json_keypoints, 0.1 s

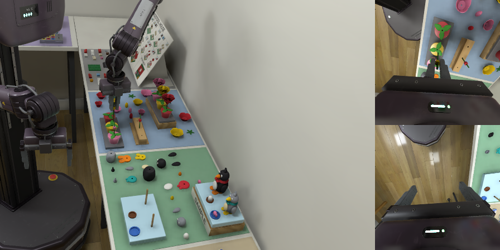R 389 -224 174, 0 0 -100, 71 71 0, 110. L 316 178 142, 0 0 -100, 54 84 -1, 11. Base. Camera 1048 -773 975, -32 74 -59, 85 49 16
{"right": {"points": [389.7, -224.1, 293.5, 343.4, -269.9, 173.6, 435.3, -177.9, 173.5]}, "left": {"points": [316.2, 178.3, 262.0, 324.2, 191.1, 141.9, 307.4, 164.6, 142.1]}, "base": [0.0, 0.0, 0.000]}

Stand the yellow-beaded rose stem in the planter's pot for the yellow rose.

{"right": {"points": [389.8, -224.2, 293.7, 343.5, -270.0, 173.8, 435.4, -178.0, 173.7]}, "left": {"points": [313.7, 177.7, 261.4, 320.8, 189.4, 141.3, 305.2, 164.8, 141.5]}}
